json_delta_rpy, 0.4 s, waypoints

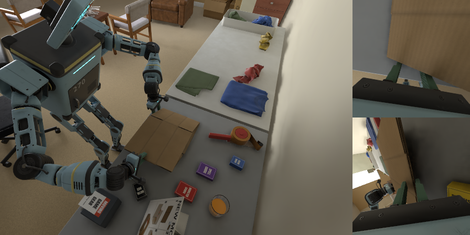R 575 -250 101, 11 81 -58, -6 -58 -81, 22. L 486 110 16, 12 -2 -99, -12 -99 0, 48. Base. Camera 837 -571 905, -19 60 -78, 94 33 3

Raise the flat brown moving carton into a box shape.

{"right": {"position": {"x": -0.3, "y": -7.5, "z": -13.2}, "rotation": {"roll": 0.2, "pitch": 0.0, "yaw": 0.1}}, "left": {"position": {"x": -20.1, "y": -43.5, "z": 21.0}, "rotation": {"roll": -2.2, "pitch": -14.9, "yaw": 0.5}, "grip": 0.42}}
